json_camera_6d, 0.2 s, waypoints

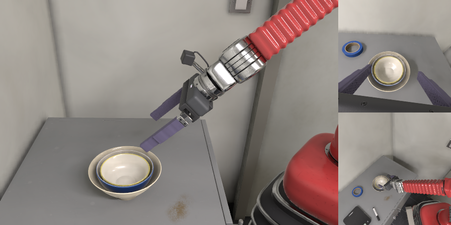R -42 41 768, -72 56 42, 12 -50 86, 128. Camera 626, 3 -86 -51
{"arm": {"position": [-0.042, 0.041, 0.768], "rotation": [-0.686, -0.667, -0.291, 0.117, -0.497, 0.860], "gripper": 0.128}}

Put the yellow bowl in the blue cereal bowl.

{"done": true}
